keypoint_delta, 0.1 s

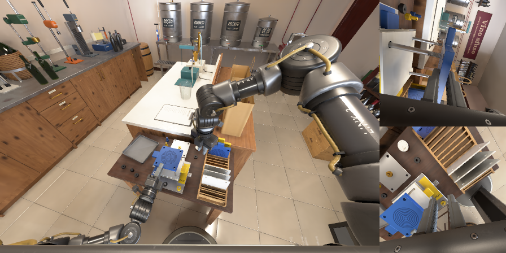R 60 512 341, 0 100 0, 74 0 -67, 19. L -152 638 319, 26 1 97, 1 -100 1, 14. Base. Head 0 46. Camera 1617, 0 72 70, 100 0 0

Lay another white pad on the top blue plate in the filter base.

R519513480512500510489500492 L500505500500513500500486501 B500500500 E500500
